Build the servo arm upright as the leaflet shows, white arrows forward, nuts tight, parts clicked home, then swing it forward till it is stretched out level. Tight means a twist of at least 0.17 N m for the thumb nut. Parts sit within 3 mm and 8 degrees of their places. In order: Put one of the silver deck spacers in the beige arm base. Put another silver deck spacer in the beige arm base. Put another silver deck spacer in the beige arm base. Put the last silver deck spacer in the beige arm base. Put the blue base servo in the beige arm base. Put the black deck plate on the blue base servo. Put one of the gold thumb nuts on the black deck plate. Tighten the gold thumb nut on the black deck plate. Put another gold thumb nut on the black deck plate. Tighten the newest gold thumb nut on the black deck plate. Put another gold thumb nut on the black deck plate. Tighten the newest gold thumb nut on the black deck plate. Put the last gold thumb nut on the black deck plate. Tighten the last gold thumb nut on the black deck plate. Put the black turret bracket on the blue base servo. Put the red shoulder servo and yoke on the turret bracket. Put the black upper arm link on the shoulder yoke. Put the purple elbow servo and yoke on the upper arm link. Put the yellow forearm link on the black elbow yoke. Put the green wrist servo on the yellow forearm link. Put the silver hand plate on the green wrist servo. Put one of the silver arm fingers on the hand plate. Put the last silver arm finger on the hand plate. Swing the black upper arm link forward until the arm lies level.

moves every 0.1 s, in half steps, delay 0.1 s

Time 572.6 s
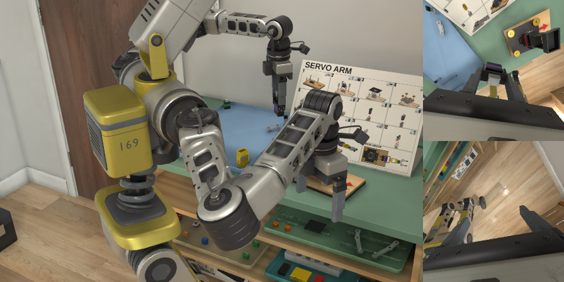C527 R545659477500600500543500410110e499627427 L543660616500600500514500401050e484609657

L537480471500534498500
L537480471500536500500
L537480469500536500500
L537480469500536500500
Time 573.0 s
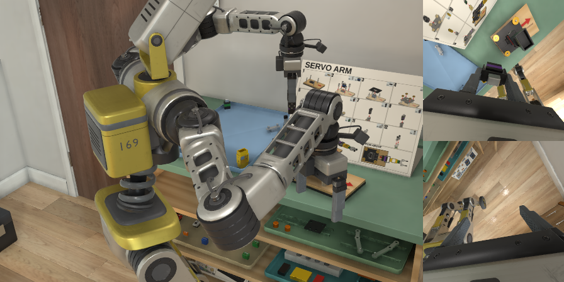C527 R545659477500600500543500410110e499627427 L552655609500600500483500401050e493607647

L537482471500536500500
L537484469500536498500
L537486469500536498500
L535488469500536500500
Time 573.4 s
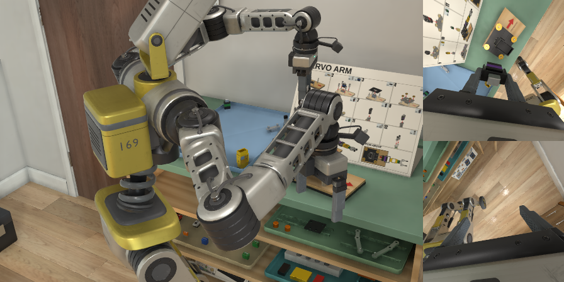C527 R545659477500600500543500410110e499627427 L561651602500600500456500410050e500606638

L533490471500534500500
L530490474500530498500
L523496481500522498500
L514504488500514500500
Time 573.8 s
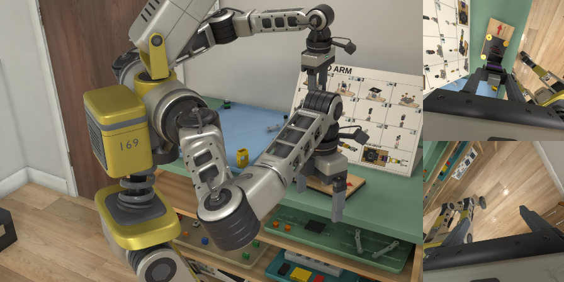C527 R545659477500600500543500410110e499627427 L568649596500600500436500423050e505606628

L507510493500506500500
L502510498500502500500
L500508500
hold
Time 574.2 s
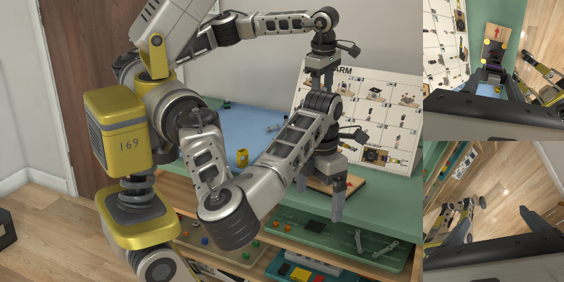C527 R545659477500600500543500410110e499627427 L569651595500600500432500427050e506607627

L500502500
hold
hold
hold
L500506502
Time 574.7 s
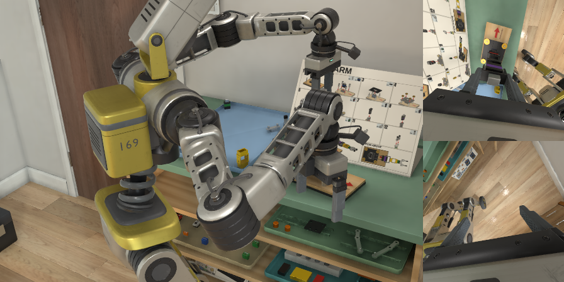C527 R545659477500600500543500410110e499627427 L569652595500600500432500427050e506608627

L498514502
L498518502
L500518502
L500516500498500500500
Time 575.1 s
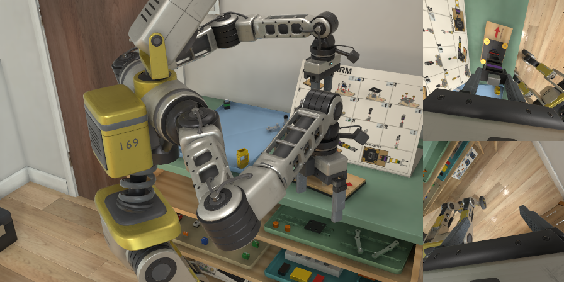C527 R545659477500600500543500410110e499627427 L569655595500600500432500427050e505609628

L500514500
L500514500
L500516500
L500514500
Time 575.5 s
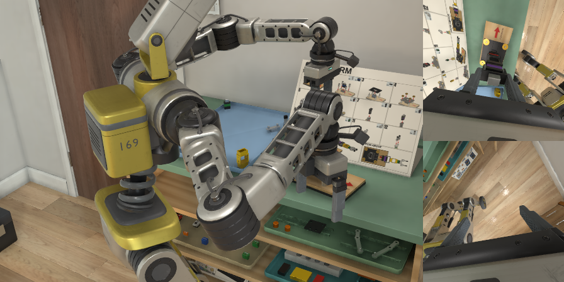C527 R545659477500600500543500410110e499627427 L569659595500600499432500427050e505611630

L500512500
L500512500
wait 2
L500508500
L500504500
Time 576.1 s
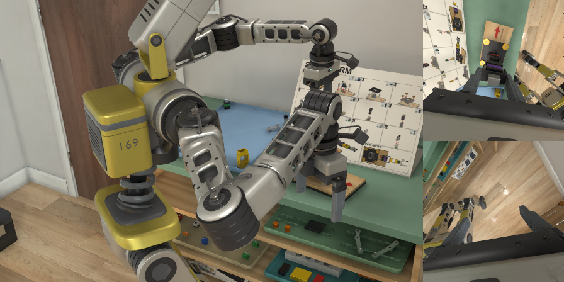C527 R545659477500600500543500410110e499627427 L569659595500600499432500427050e505611630

L500500500
L500496500
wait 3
L500498500500500500514
L500500500
hold
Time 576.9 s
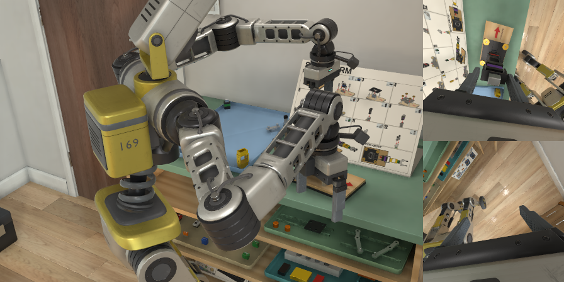C527 R545659477500600500543500410110e499627427 L569658595500600499432500427064e505611630

hold
L500498500
L500488500
L498472500
L491452503500502500500
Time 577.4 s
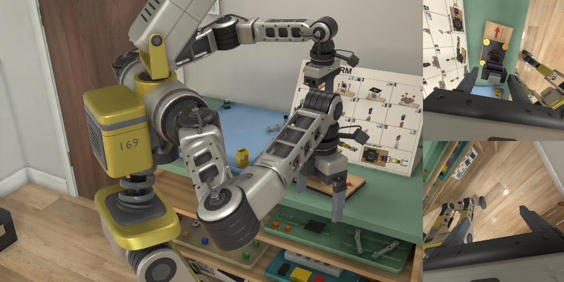C527 R545659477500600500543500410110e499627427 L569655595500600499432500427064e505610629

L483440508
L459458520500504500500
L437486529500508500500
L426516537500510500500
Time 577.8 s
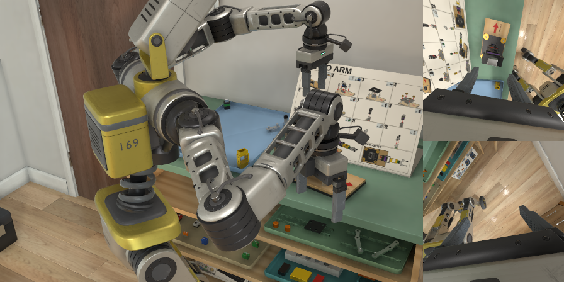C527 R545659477500600500543500410110e499627427 L560647599501600499429500429064e500605637

L422540537500510502485
L426562533500510502500
L433574530500508502500
L435576529500508502500e454532554
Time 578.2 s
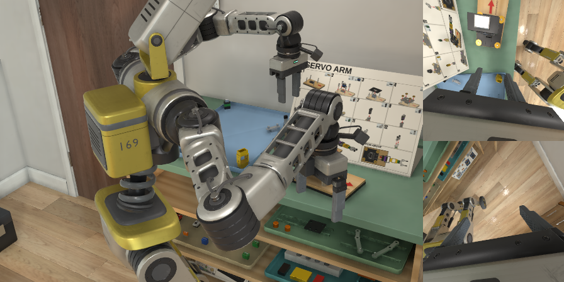C527 R545659477500600500543500410110e499627427 L546657606501600499425500434049e492609650

L437576529500508502500e452528547
L437576529500508500500
L437576529500508500500
L437576529500508502500
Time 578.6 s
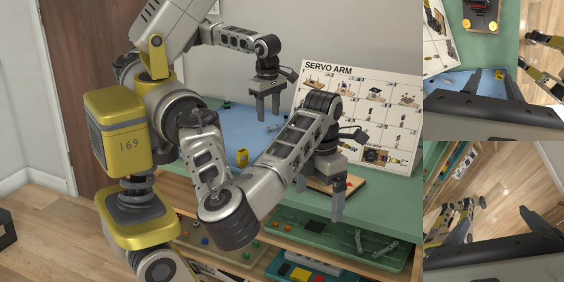C527 R545659477500600500543500410110e499627427 L530676613501600499420500439049e478618664

L437574529500508502500
L439570527500508500500
L448562525500508500500
L463550517
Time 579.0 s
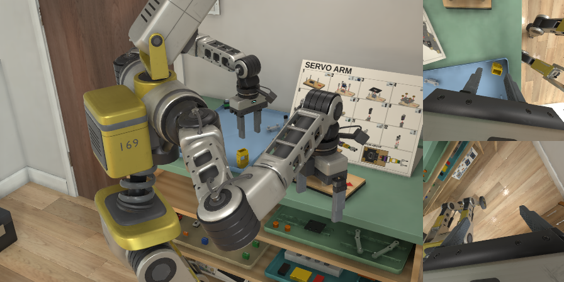C527 R545659477500600500543500410110e499627427 L517691619500600499417500444049e466626670

L478536509
L489522504502502500500
L498514502
L500508500
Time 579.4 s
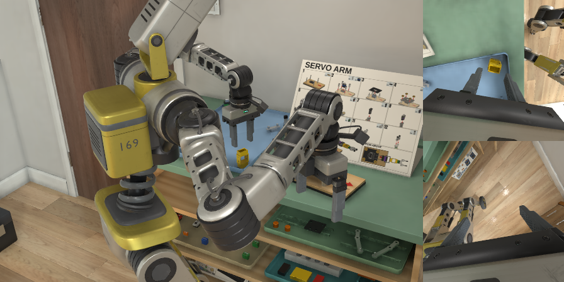C527 R545659477500600500543500410110e499627427 L514697620500600500416500446049e464628671

L500504500
L500502500
hold
hold
L500510498
